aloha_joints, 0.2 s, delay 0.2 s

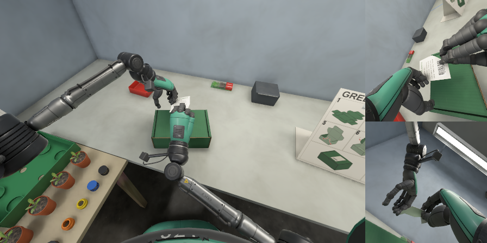R joints 7 9 -51 100 -99 -62 91, 491 -21 185, 92 -22 -33, 33 -1 94, 0, tips 16 43 123, 23 52 125, 6 49 125, -10 43 56, -22 42 51. L joints 65 27 -62 77 73 -66 -24, 566 42 151, -1 7 -100, -44 90 7, 41, tips 15 -18 124, 21 -75 125, 4 -75 125, -13 -76 122, -27 -78 109. Torso joints 304. Base. Head -3 46. Camera 109 -4 575, 64 -4 -77, -5 -100 0
[1.138, 0.465, -1.080, 1.344, 1.282, -1.152, -0.418, 0.43, 0.015, -0.018, 0.124, 0.021, -0.075, 0.125, 0.004, -0.075, 0.125, -0.013, -0.076, 0.122, -0.027, -0.078, 0.109, 0.123, 0.162, -0.881, 1.741, -1.736, -1.089, 1.580, 0.00, 0.016, 0.043, 0.123, 0.023, 0.052, 0.125, 0.006, 0.049, 0.125, -0.010, 0.043, 0.056, -0.022, 0.042, 0.051, 0.304, 0.000, 0.000, 0.000, -0.052, 0.804]

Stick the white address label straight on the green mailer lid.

[1.138, 0.465, -1.080, 1.344, 1.283, -1.152, -0.418, 0.44, 0.015, -0.018, 0.124, 0.021, -0.075, 0.125, 0.004, -0.075, 0.125, -0.013, -0.076, 0.122, -0.027, -0.078, 0.109, 0.117, 0.149, -0.899, 1.645, -1.766, -1.158, 1.773, 0.00, 0.011, 0.052, 0.120, 0.022, 0.046, 0.122, 0.006, 0.045, 0.123, -0.010, 0.043, 0.056, -0.022, 0.042, 0.051, 0.304, 0.000, 0.000, 0.000, -0.053, 0.804]
